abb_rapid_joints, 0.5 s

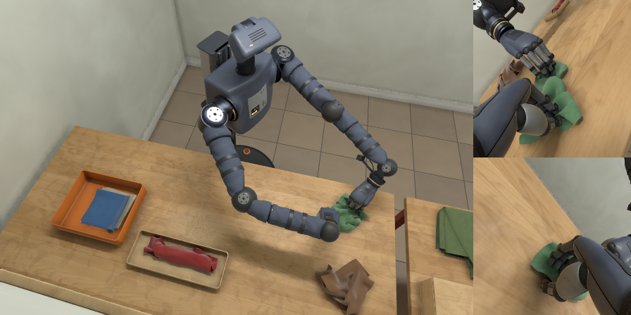R joints 71 30 -70 55 109 -83 -103, 618 -169 16, 18 9 -98, -47 88 0, 27, tips 15 26 124, 21 68 125, 4 68 125, -13 69 122, -28 71 109. L joints 78 -6 -76 9 119 -78 -91, 656 -20 18, -2 -13 -99, 14 98 -13, 0, tips 15 -35 126, 23 -50 125, 3 -49 127, -13 -47 122, -28 -49 109. Torso joints 617. Base. Camera 627 -724 1219, -35 40 -85, 76 64 -1
T_ROB_R: MoveAbsJ [70.7,29.7,-70.1,54.6,109.0,-83.0,-102.5], vmax, fine, tool0;
T_ROB_R: g_MoveTo 27.2;
T_ROB_R: Set_thumb [15.1,25.7,124.4];
T_ROB_R: Set_index [21.2,67.9,125.1];
T_ROB_R: Set_middle [4.2,67.9,124.8];
T_ROB_R: Set_ring [-12.6,69.1,121.6];
T_ROB_R: Set_little [-28.0,70.9,108.9];
T_ROB_L: MoveAbsJ [78.0,-6.4,-76.5,9.3,118.6,-78.0,-91.4], vmax, fine, tool0;
T_ROB_L: g_MoveTo 0.0;
T_ROB_L: Set_thumb [15.2,-35.4,125.6];
T_ROB_L: Set_index [23.1,-49.6,125.5];
T_ROB_L: Set_middle [3.0,-49.3,126.7];
T_ROB_L: Set_ring [-12.6,-47.1,122.0];
T_ROB_L: Set_little [-27.8,-48.7,109.3];
Set_torso [616.9];
Set_base [0.0,0.0,0.0];

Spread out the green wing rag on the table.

T_ROB_R: MoveAbsJ [70.6,29.1,-69.4,52.2,110.2,-84.4,-104.1], vmax, fine, tool0;
T_ROB_R: g_MoveTo 16.0;
T_ROB_R: Set_thumb [15.2,32.3,124.5];
T_ROB_R: Set_index [21.2,62.2,125.1];
T_ROB_R: Set_middle [4.2,62.0,124.8];
T_ROB_R: Set_ring [-12.6,61.7,121.6];
T_ROB_R: Set_little [-27.6,63.5,109.0];
T_ROB_L: MoveAbsJ [78.0,-6.5,-76.4,9.0,118.6,-78.0,-91.6], vmax, fine, tool0;
T_ROB_L: Set_thumb [16.7,-54.6,119.4];
T_ROB_L: Set_index [20.3,-38.6,121.5];
T_ROB_L: Set_middle [4.1,-42.7,123.5];
T_ROB_L: Set_ring [-12.5,-46.7,121.9];
T_ROB_L: Set_little [-27.8,-48.6,109.3];
